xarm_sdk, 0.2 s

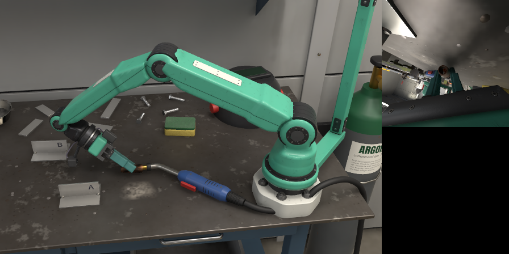R 378 186 27, -72 -36 -59, 66 -59 -45, 22. Camera -315 827 779, 50 -66 -56, -79 -61 1
arm.set_servo_cartesian([377.6, 186.3, 26.6, -142.7, 41.8, 75.1])
arm.set_gripper_position(171)

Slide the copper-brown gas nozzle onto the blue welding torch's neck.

arm.set_servo_cartesian([376.3, 184.4, 26.9, -142.5, 41.7, 75.2])
arm.set_gripper_position(1)
